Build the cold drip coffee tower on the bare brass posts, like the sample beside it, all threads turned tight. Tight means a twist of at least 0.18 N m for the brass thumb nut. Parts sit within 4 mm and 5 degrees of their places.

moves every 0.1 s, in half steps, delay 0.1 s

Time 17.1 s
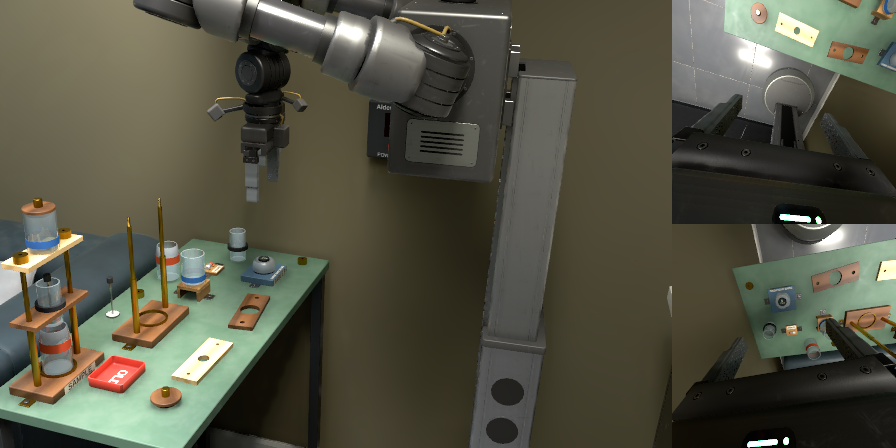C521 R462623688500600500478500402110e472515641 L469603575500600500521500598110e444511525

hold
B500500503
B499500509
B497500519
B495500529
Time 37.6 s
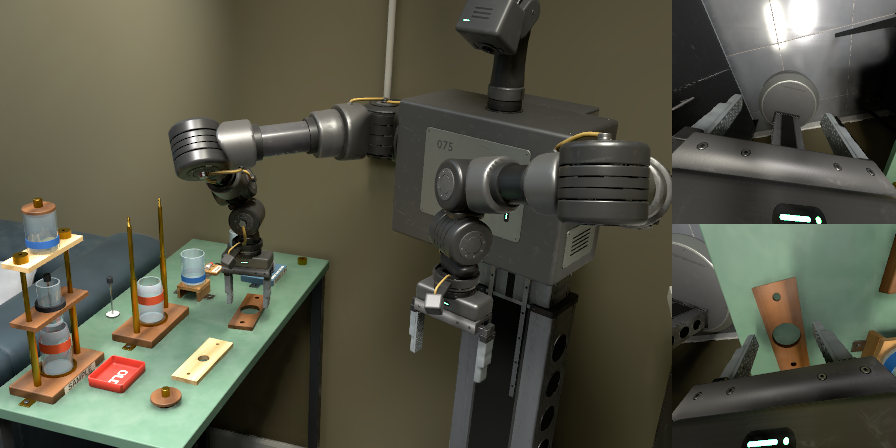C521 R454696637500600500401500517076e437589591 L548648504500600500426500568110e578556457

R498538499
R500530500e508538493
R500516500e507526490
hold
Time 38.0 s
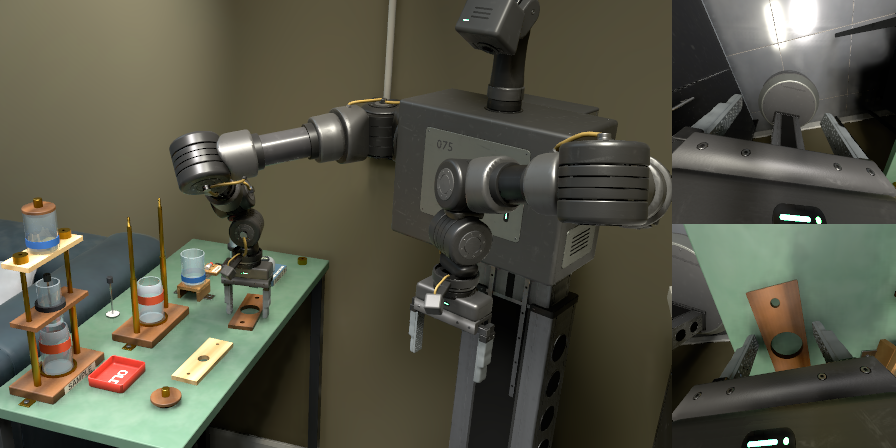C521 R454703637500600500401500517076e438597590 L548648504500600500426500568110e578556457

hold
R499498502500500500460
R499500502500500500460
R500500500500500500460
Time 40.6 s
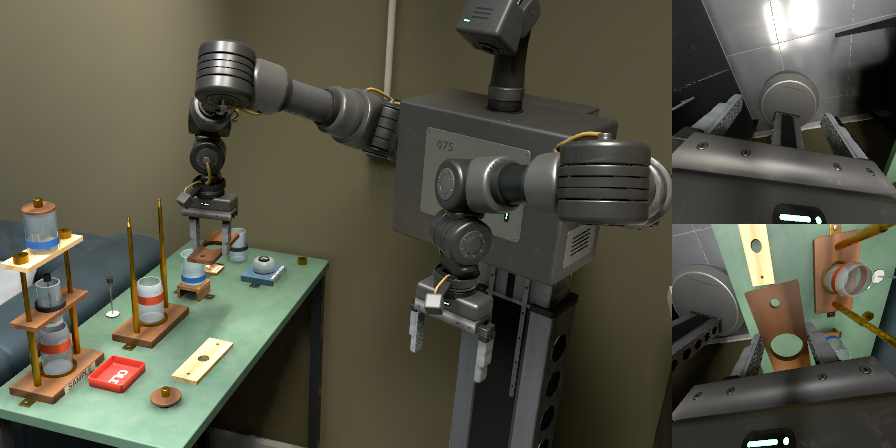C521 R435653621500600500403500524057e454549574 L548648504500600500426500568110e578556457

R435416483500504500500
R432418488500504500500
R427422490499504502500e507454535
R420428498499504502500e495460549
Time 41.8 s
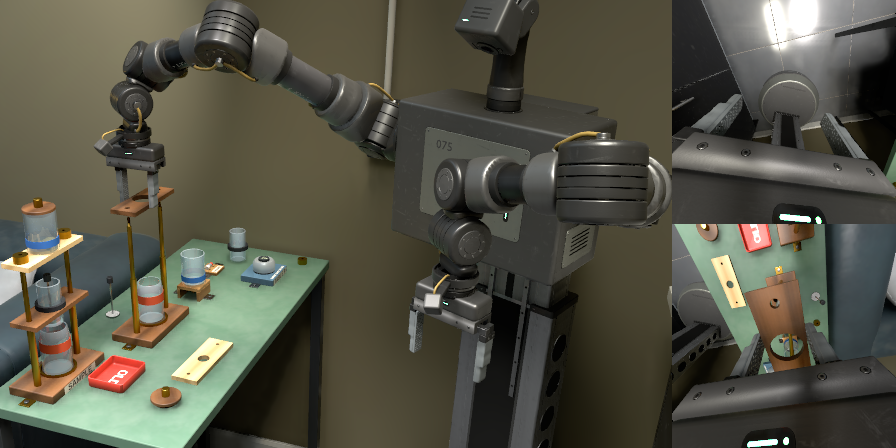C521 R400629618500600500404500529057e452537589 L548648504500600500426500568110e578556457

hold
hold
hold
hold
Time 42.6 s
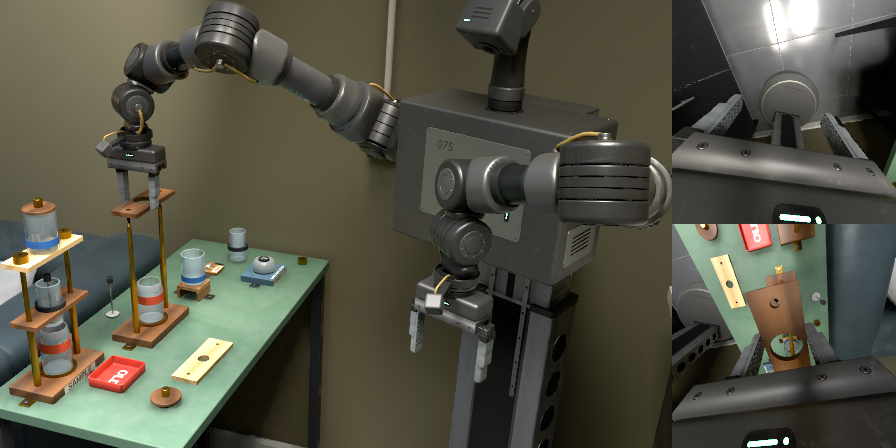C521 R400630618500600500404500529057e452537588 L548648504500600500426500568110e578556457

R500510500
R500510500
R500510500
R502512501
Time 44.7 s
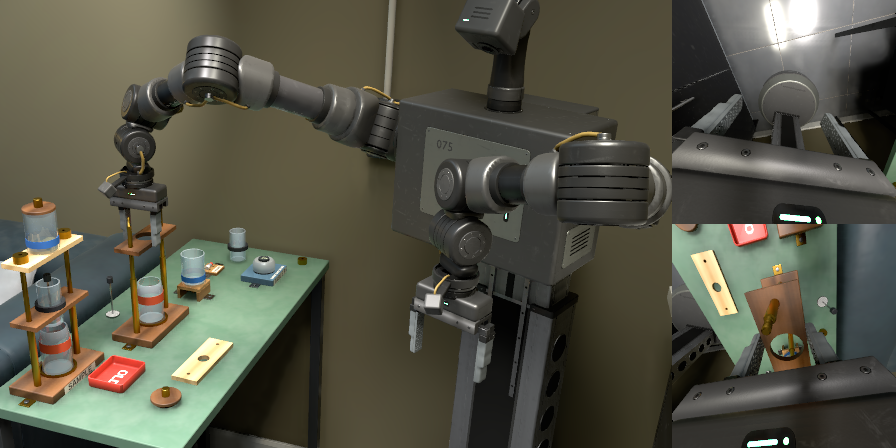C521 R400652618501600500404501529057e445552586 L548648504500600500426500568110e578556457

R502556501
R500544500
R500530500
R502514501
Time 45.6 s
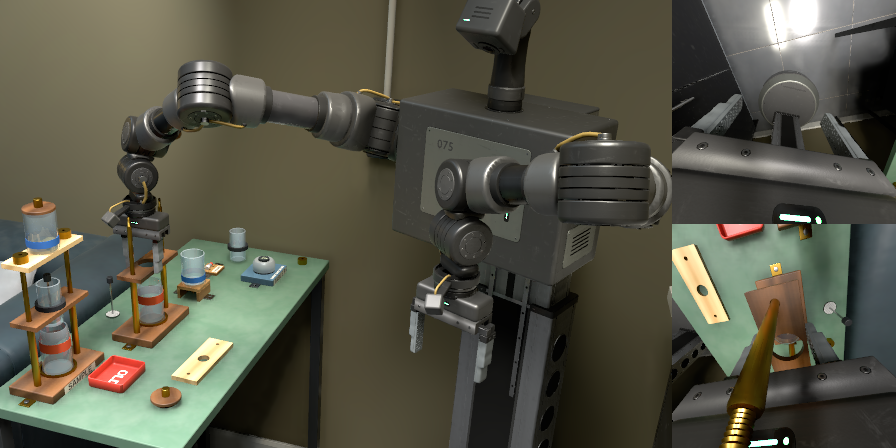C521 R400666618500600500404500529057e442562586 L548648504500600500426500568110e578556457

hold
hold
hold
hold
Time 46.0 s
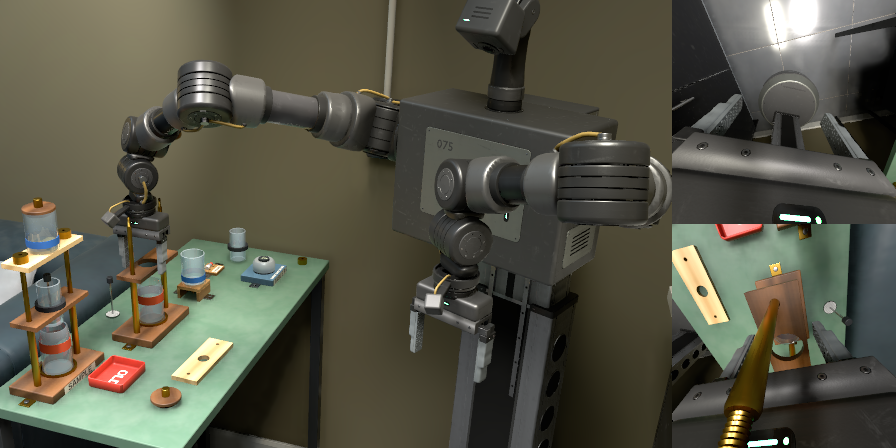C521 R400666618500600500404500530076e442562586 L548648504500600500426500568110e578556457

R500496500
R500476500
R500448500500498500500
R502420501
R503400499
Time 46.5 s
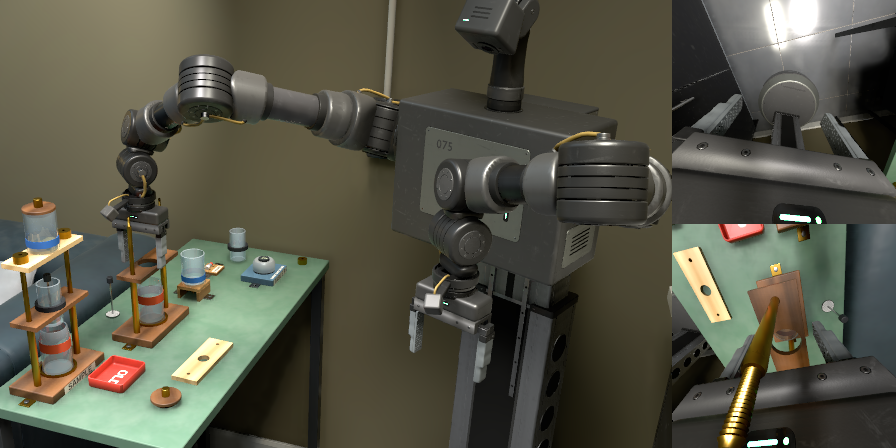C521 R400661618500600500404500529076e443558586 L548648504500600500426500568110e578556457

R503392499e530424506
R503392504e532424512
R505398516500502500500e531430518
R514410534500504500500
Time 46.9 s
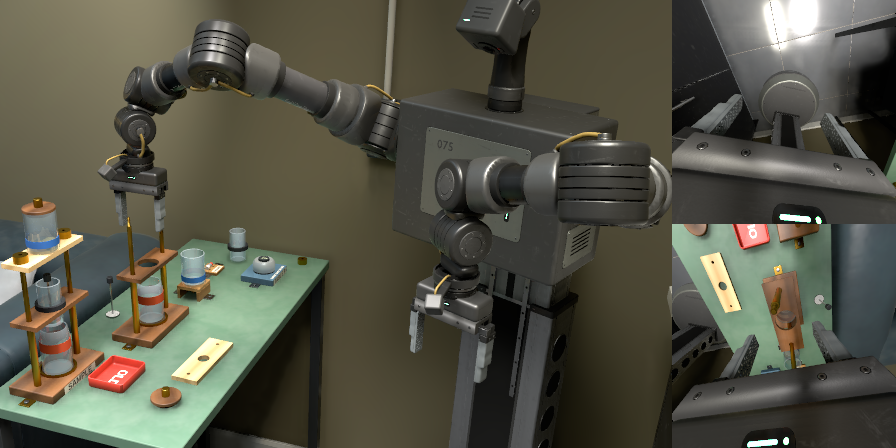C521 R401638618500600500404500529076e449543587 L548648504500600500426500568110e578556457

R525444562500506500500
R534478589500510500500
R539506600501516498500
R539520600501520498488
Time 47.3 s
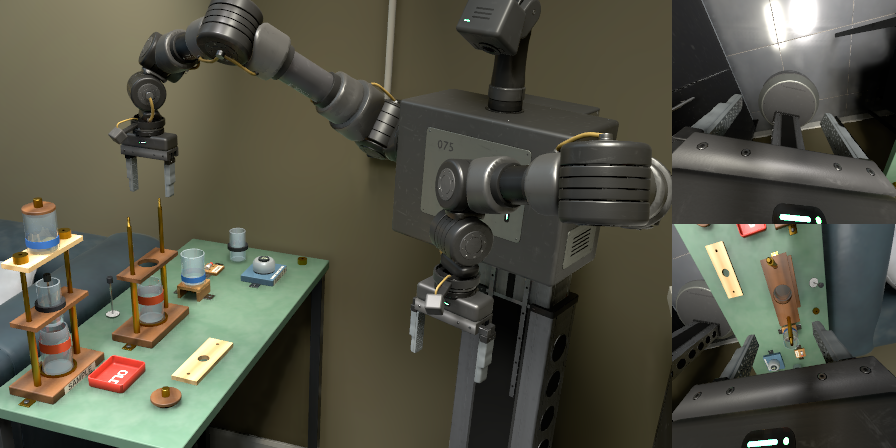C521 R406625630499600500406499533076e452534593 L548648504500600500426500568110e578556457

R537526599500522500500e478506556
R538530598500522500500e478508563
R541532597500522500500
R539536596500522500500
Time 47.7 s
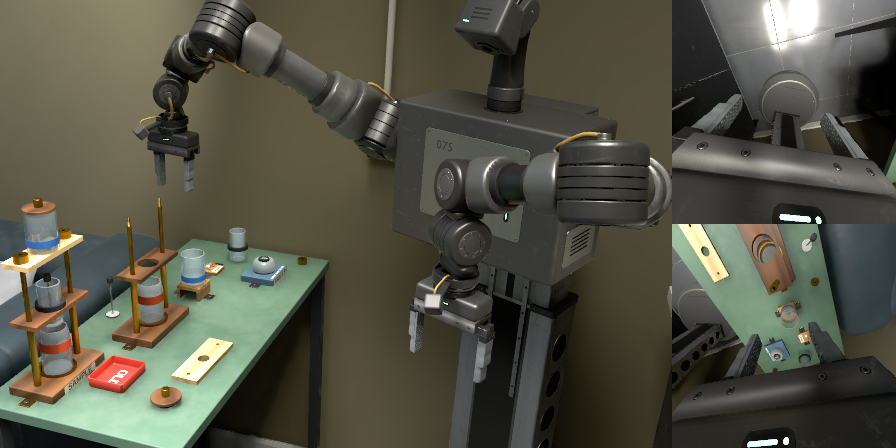C521 R414630652500600500412500548064e448535605 L548648504500600500426500568110e579556457

R537540595500522500500
R537542595501522498500
R536544592501522498500
R537546590502522501500
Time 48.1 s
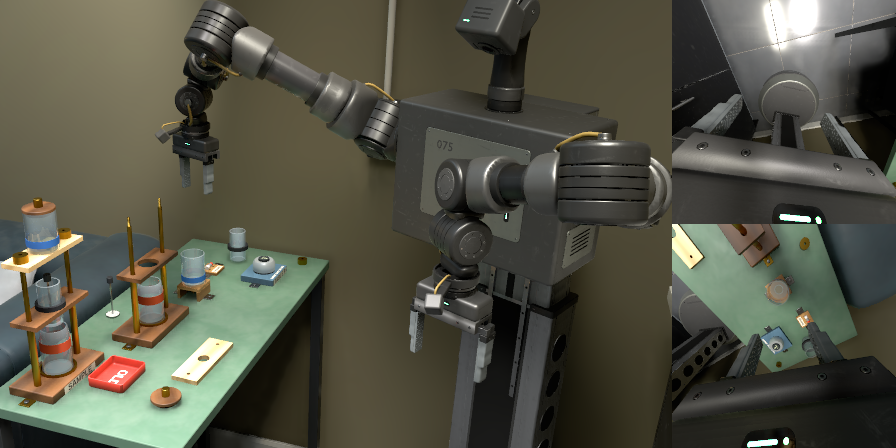C521 R422639673500600499421500562064e442540621 L548648504500600500426500568110e579556457

R537548590502522501500e493530586
R536548588500522500500
R535554587500522500500
R534558584500522500500
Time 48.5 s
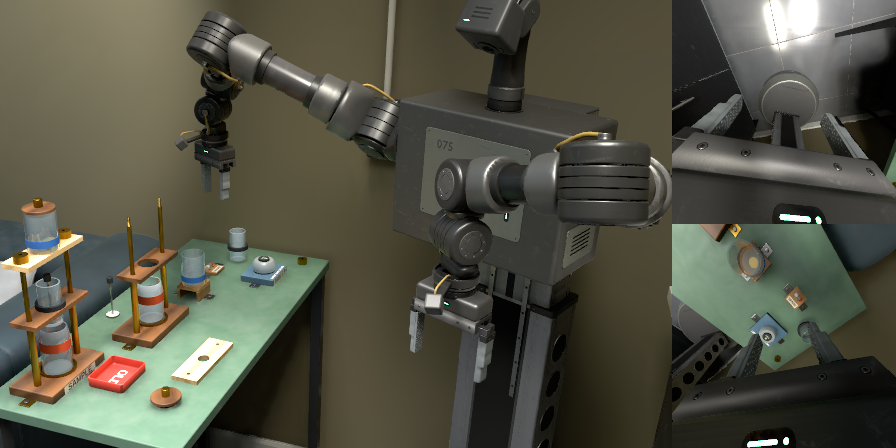C521 R430649692500600500433500574064e440547640 L548648504500600500426500568110e578556457

R533564581502518501500
R530568573502516501500
R525570557500512500500
R517568542
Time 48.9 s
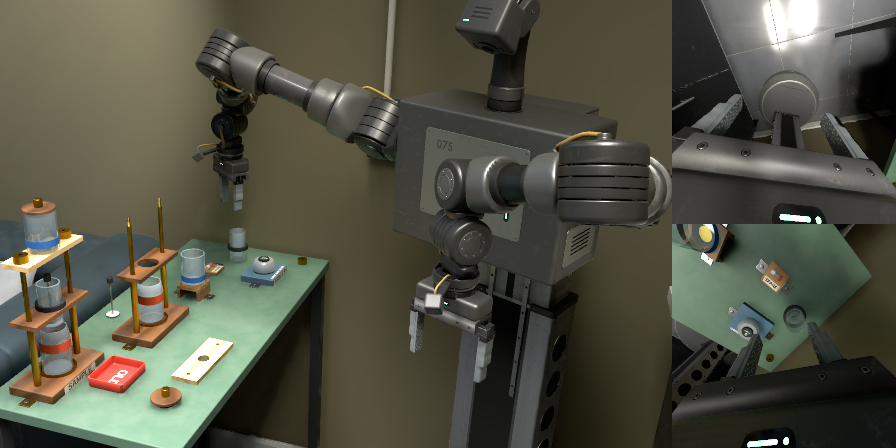C521 R436663710500600500444500583064e442559659 L548648504500600500426500568110e578556457

R508558524502502501500
R503544508
R500524500
hold
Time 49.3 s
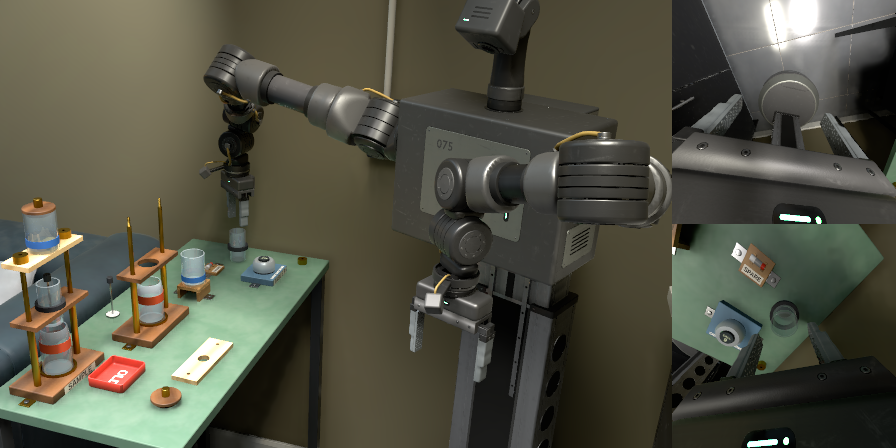C521 R439676716500600500447500584064e443567667 L548648504500600500426500568110e578556457

hold
hold
R500516500
R500536500
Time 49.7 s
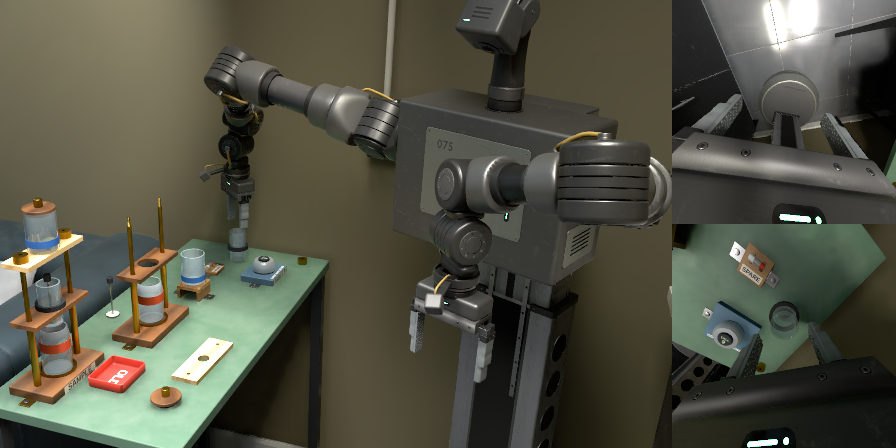C521 R439677716500600500446500584064e443568668 L548648504500600500426500568110e578556457

R500548500
R500550500
R500542500
R501530498
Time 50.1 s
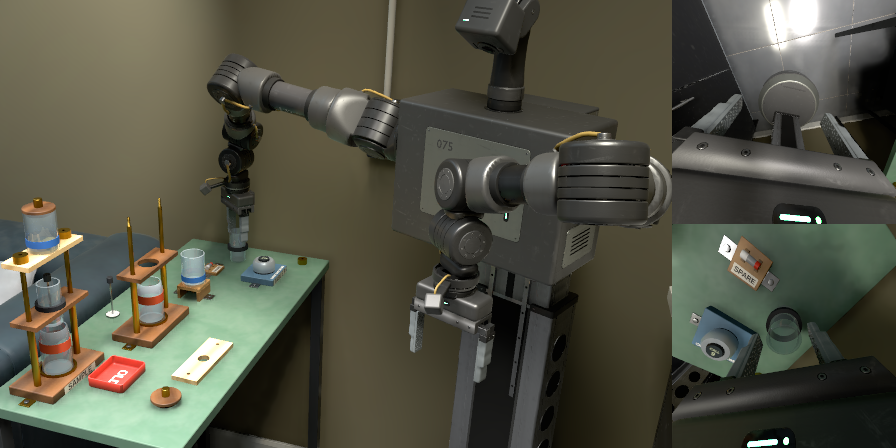C521 R439688716500600500446500584064e445573671 L548648504500600500426500568110e578556457

R501514498
hold
hold
R500500500500500500460
R500500500500500500460
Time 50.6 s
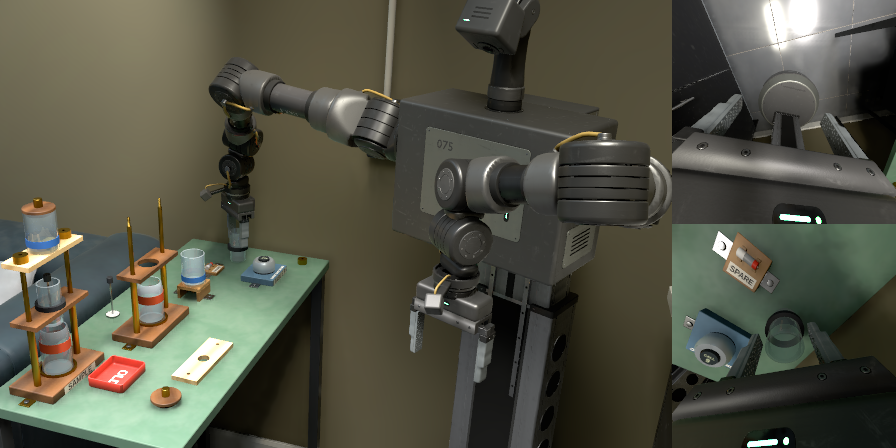C521 R439690716500600500446500584064e445575673 L548648504500600500426500568110e578556457

R500500500500500500460
R500498500500500500460
R500498500500500500490
R500498500500500500490
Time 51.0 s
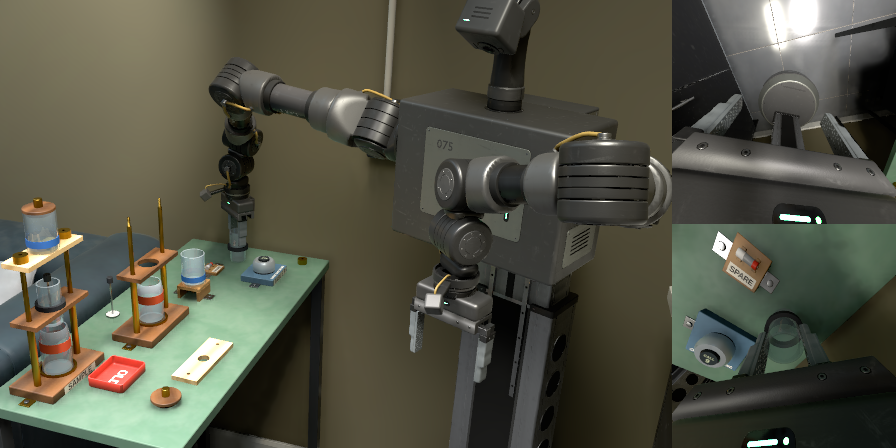C521 R439690716500600500446500584043e445575673 L548648504500600500426500568110e578556457

R500500500500500500490
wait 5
R503474499
R504448496
R509422487
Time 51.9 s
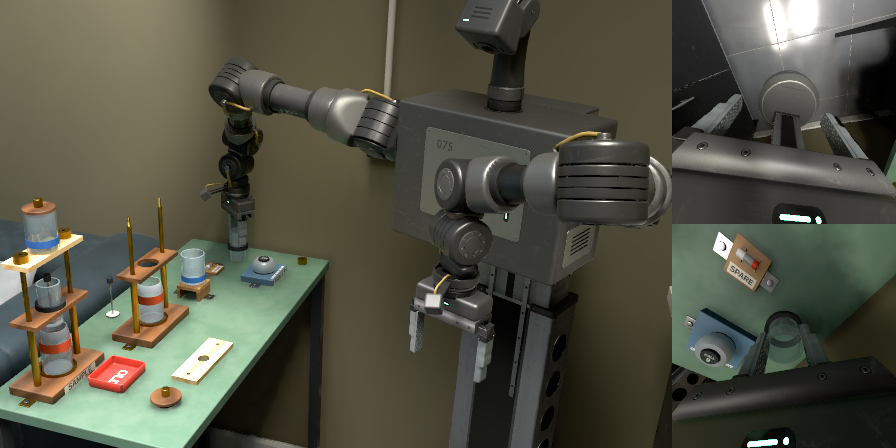C521 R439689716500600500446500584043e445574672 L548648504500600500426500568110e578556457

R517406475e488440453
R527404460500502500500
R533410447
R537420436
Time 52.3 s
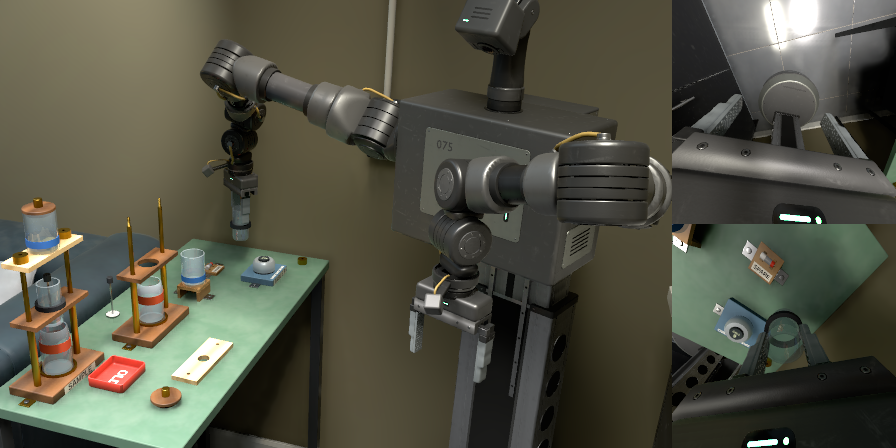C521 R442670711500600500447499585043e442562662 L548648504500600500426500568110e578556457

R537430427498502499500
R534438419
R532444413498502499500
R527448406
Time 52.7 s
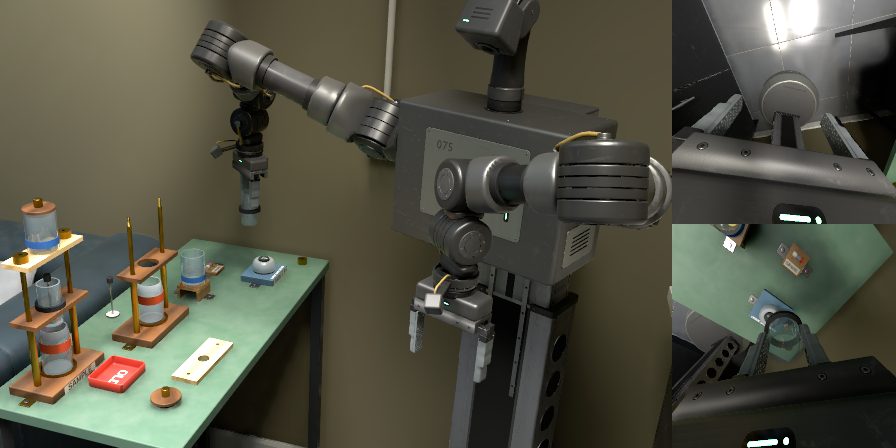C521 R450654696499600500448499585043e440550645 L548648504500600500426500568110e578556457

R522452403499502497500
R512456401499502497500e515456403
R503460396
R490466399498502499500
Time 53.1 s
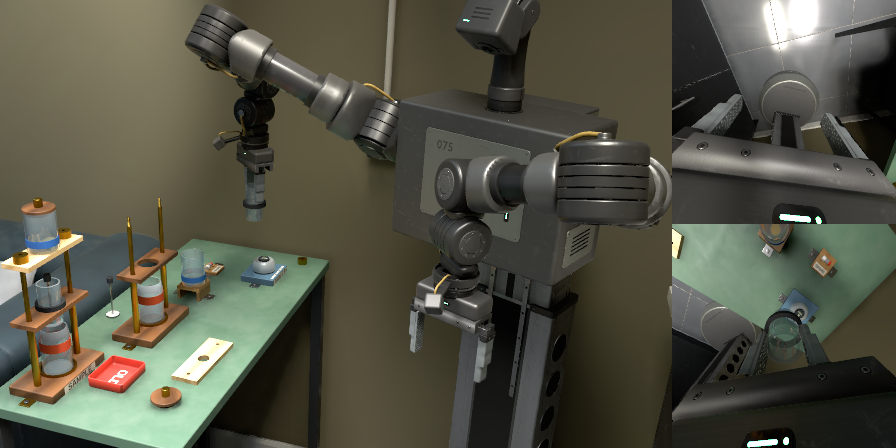C521 R454644675499600500449499586043e442540625 L548648504500600500426500568110e578556457

R479470400
R464474402
R451478406500502500500
R438484413
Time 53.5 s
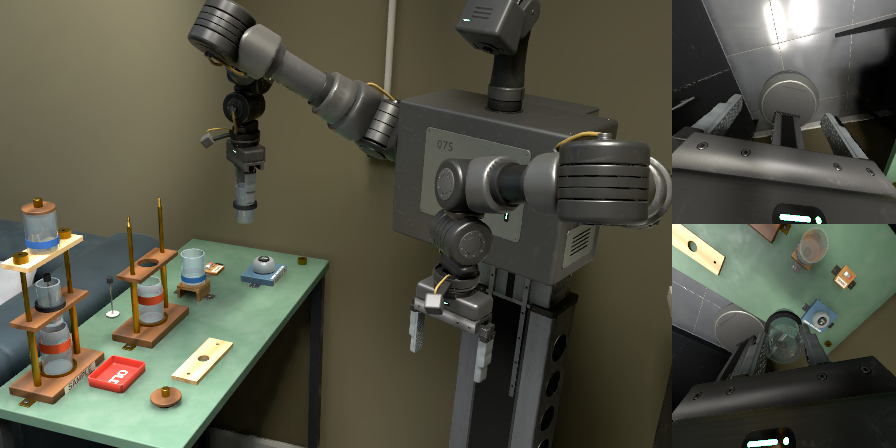C521 R450637654500600500450500587043e449535601 L548648504500600500426500568110e578556457

R429488419500502500500e531500430
R420494428e522502453
R412498438499502502500
R406504446
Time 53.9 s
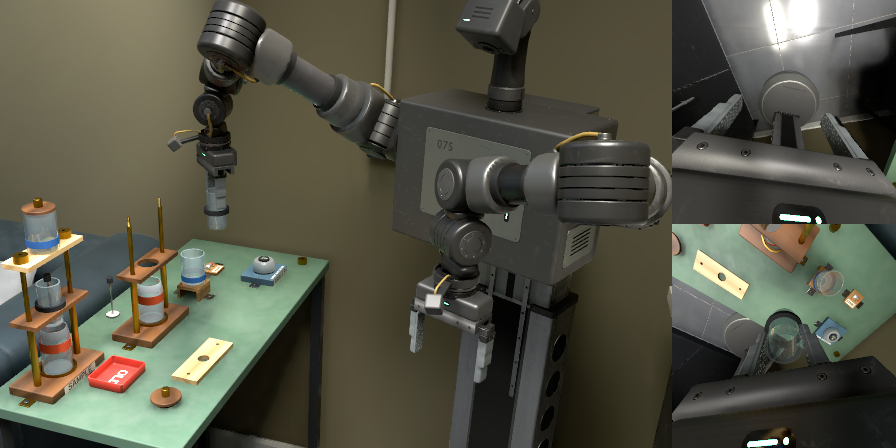C521 R435634636500600501452500588043e455536585 L548648504500600500426500568110e578556457

R403510456499502502500
R402520464
R405528470499502502500
R422538481
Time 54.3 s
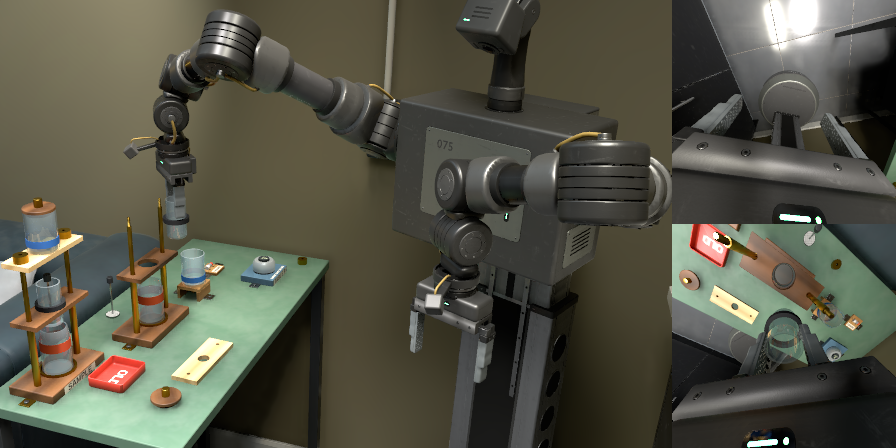C521 R415637625500600500453500588043e453541583 L548648504500600500426500568110e578556457

R445544490
R470542496
R488534501
R497518501
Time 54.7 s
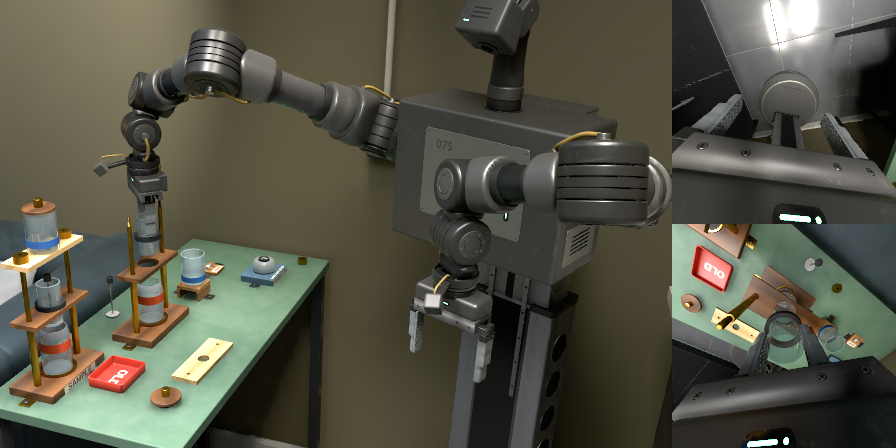C521 R402646622500600500453500588043e447549587 L548648504500600500426500568110e578556457

R501506503500500500500
hold
R502498501
hold
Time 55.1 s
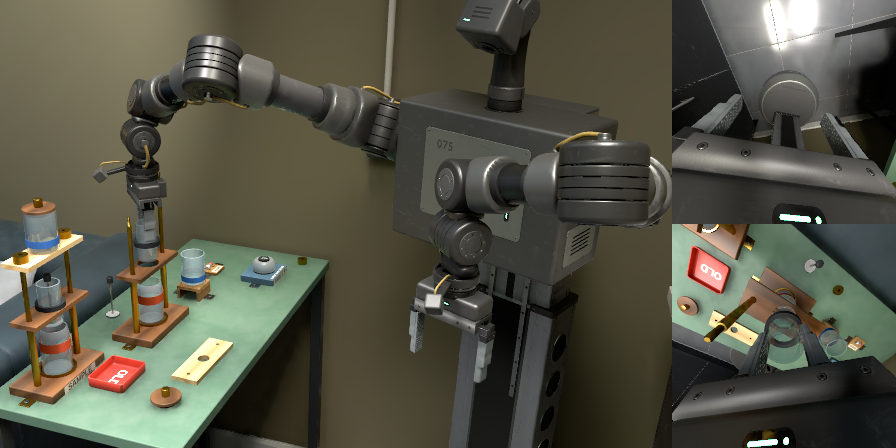C521 R402648622500600500453500588043e446551587 L548648504500600500426500568110e578556457

hold
hold
hold
R500498500
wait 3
R500502500
R500506500
R500510500
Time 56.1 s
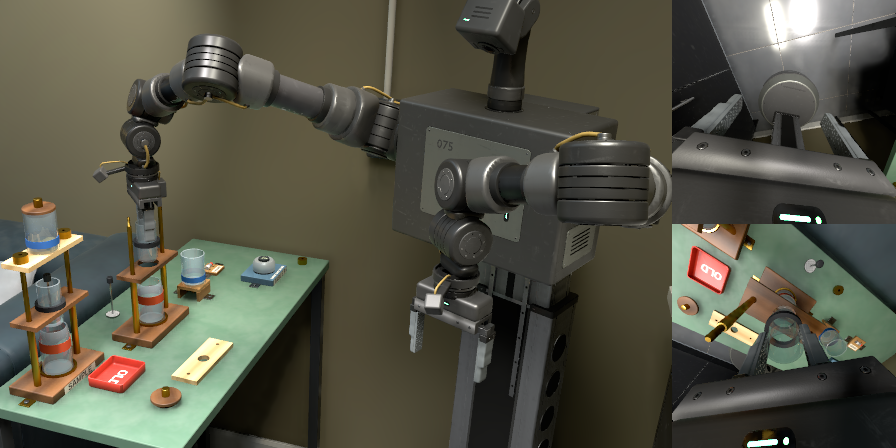C521 R402648622500600500453500588043e446551587 L548648504500600500426500568110e578556457

R502510501
R502510501
R500510500
R500510500
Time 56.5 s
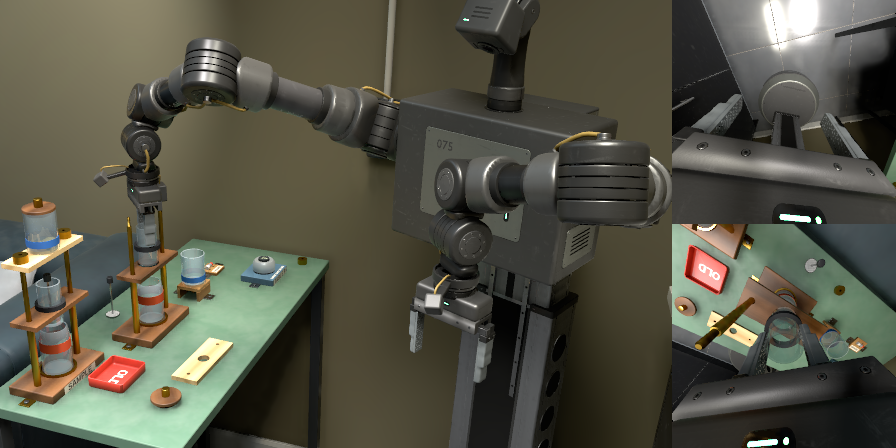C521 R402651622500600500453500588043e445552587 L548648504500600500426500568110e578556457

R500510500
R500510500e497502505
R500510500
R502510501
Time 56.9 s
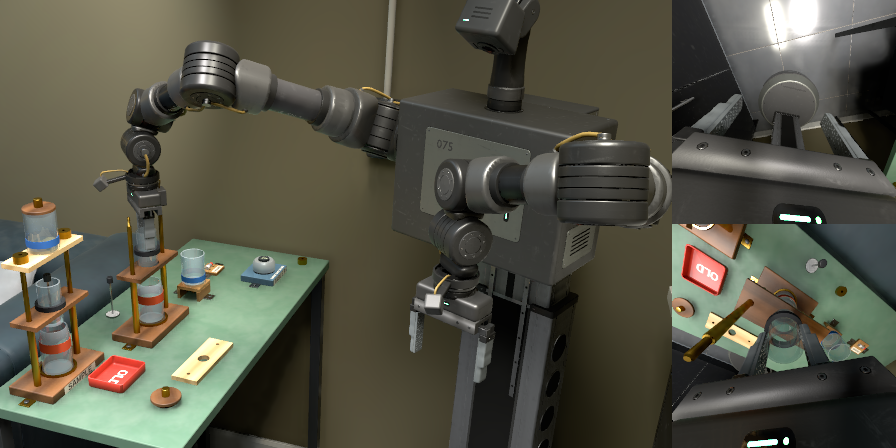C521 R402653622500600500453500588043e444553587 L548648504500600500426500568110e578556457

R503510499
R501510498
R500510500
R500512500
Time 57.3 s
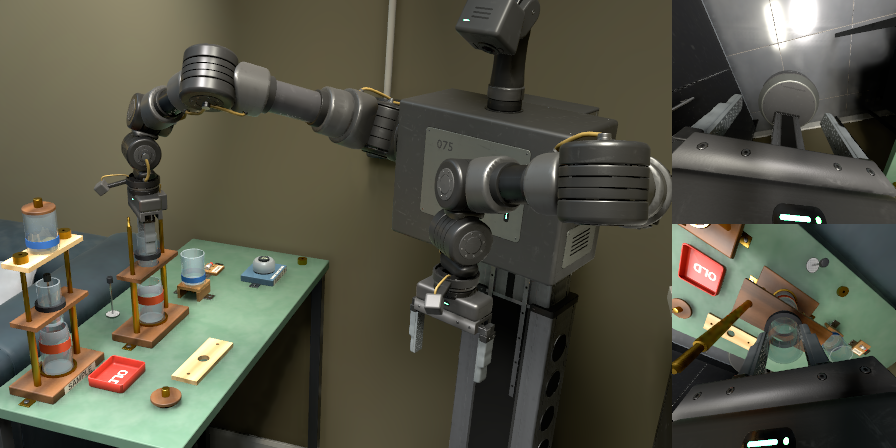C521 R402655622500600500453500588043e444555587 L548648504500600500426500568110e578556457

R500512500
R500510500
R502508501
R502510501
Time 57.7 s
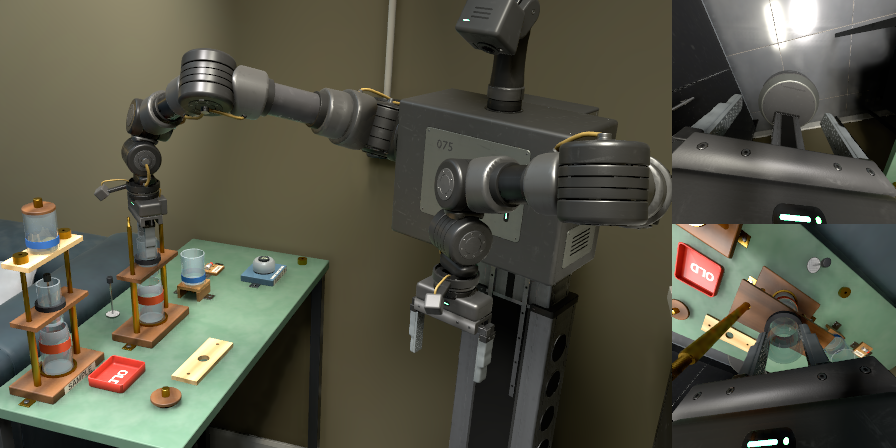C521 R402658622500600500453500588043e443557587 L548648504500600500426500568110e578556457

R500510500
R500506500
hold
hold
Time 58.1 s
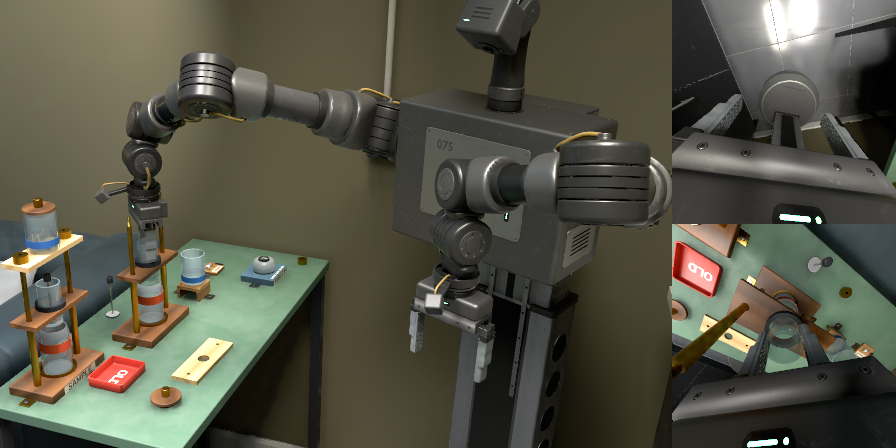C521 R402660622500600500453500588043e443558587 L548648504500600500426500568110e578556457

R500502500500500500521
hold
hold
hold
hold
